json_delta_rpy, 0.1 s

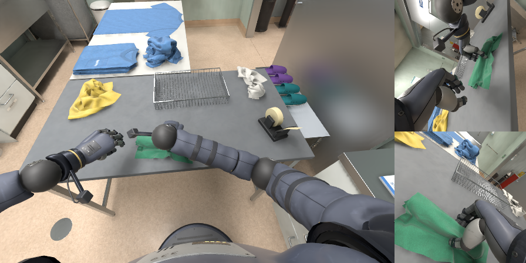R 505 69 860, 5 7 -100, 99 -16 4, 34, tips 17 7 124, 22 56 126, 4 55 125, -13 54 122, -28 90 109. L 448 246 927, 52 -1 -86, -55 76 -34, 14, tips 15 -32 124, 21 -62 126, 4 -61 125, -12 -62 122, -27 -64 109. Base. Head -6 54. Camera 122 -7 1438, 58 -6 -81, -10 -99 0

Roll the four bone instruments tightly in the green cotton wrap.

{"right": {"rotation": {"roll": 0.0, "pitch": 0.0, "yaw": -0.6}, "grip": 0.19}}
